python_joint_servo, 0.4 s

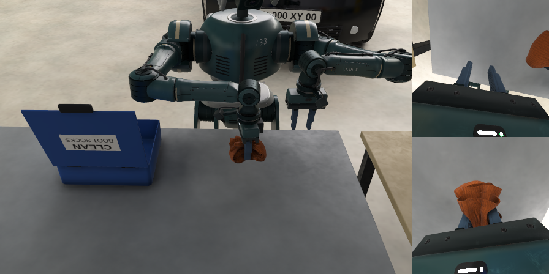R joints 93 15 -90 100 -88 90 167, 403 11 75, 1 1 -100, -99 -14 -1, 28. L joints 96 53 -81 128 103 -99 -100, 338 181 133, -1 -1 -100, 6 -100 1, 36. Torso joints 308. Base. Camera 1330 -73 831, -80 -3 -60, -3 100 -1
right.servo_j([1.623, 0.258, -1.567, 1.743, -1.531, 1.568, 2.919])
right.gripper.move(0.028)
left.servo_j([1.684, 0.926, -1.405, 2.232, 1.795, -1.723, -1.747])
left.gripper.move(0.036)
torso.move(0.308)
base.move(0.000, 0.000, 0.000)

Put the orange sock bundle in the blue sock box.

right.servo_j([1.680, 0.273, -1.515, 1.744, -1.462, 1.627, 2.911])
right.gripper.move(0.027)
